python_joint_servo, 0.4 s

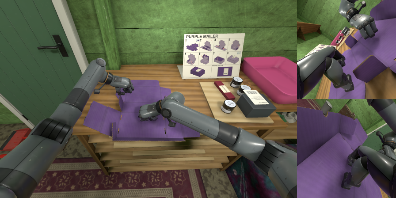R joints 39 39 -54 102 68 -48 -39, 549 17 4, 25 12 -96, 2 99 13, 7, tips 13 20 106, 25 42 64, 6 44 75, -13 40 67. L joints 51 22 -14 54 82 -78 -83, 698 115 59, 21 -27 -94, 3 96 -27, 12, tips 17 -15 108, 25 -42 64, 6 -44 75, -13 -40 67. Torso joints 623. Base. Head 0 45. Camera 126 0 581, 71 0 -70, 0 -100 0
right.servo_j([0.677, 0.673, -0.935, 1.778, 1.180, -0.829, -0.681])
right.gripper.move(0.007)
right.move_thumb(0.013, 0.020, 0.106)
right.move_index(0.025, 0.042, 0.064)
right.move_middle(0.006, 0.044, 0.075)
right.move_ring(-0.013, 0.040, 0.067)
left.servo_j([0.889, 0.391, -0.252, 0.940, 1.425, -1.364, -1.448])
left.gripper.move(0.012)
left.move_thumb(0.017, -0.015, 0.108)
left.move_index(0.025, -0.042, 0.064)
left.move_middle(0.006, -0.044, 0.075)
left.move_ring(-0.013, -0.040, 0.067)
torso.move(0.623)
base.move(0.000, 0.000, 0.000)
head.move(0.001, 0.785)

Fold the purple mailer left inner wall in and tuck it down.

right.servo_j([0.660, 0.661, -0.940, 1.735, 1.221, -0.802, -0.737])
right.gripper.move(0.011)
right.move_thumb(0.017, 0.015, 0.108)
right.move_index(0.024, 0.041, 0.065)
right.move_middle(0.006, 0.044, 0.074)
right.move_ring(-0.013, 0.040, 0.066)
left.servo_j([0.789, 0.402, -0.253, 1.071, 1.407, -1.352, -1.411])
left.gripper.move(0.011)
left.move_thumb(0.017, -0.015, 0.107)
left.move_index(0.024, -0.041, 0.065)
left.move_ring(-0.013, -0.040, 0.066)
torso.move(0.622)
